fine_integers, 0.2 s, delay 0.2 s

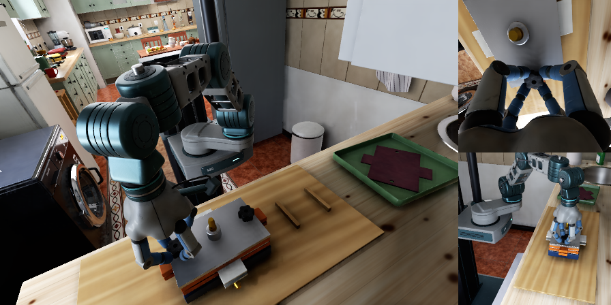R 518 -210 104, 0 0 -100, 50 -87 0, 24, tips 0 -23 156, 25 0 156, 0 20 156, -24 0 157. Base. Camera 798 -184 484, -76 31 -58, 45 89 -11
51759,-20979,10434,-30332,-8111,-13,2423,0,-2346,15613,2460,0,15643,0,1977,15637,-2404,0,15741,0,0,0

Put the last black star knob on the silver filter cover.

51683,-20987,10220,-30807,6098,-37,911,-100,-144,14415,-741,-350,13745,-400,-1025,13736,1296,-400,13344,-1,0,3
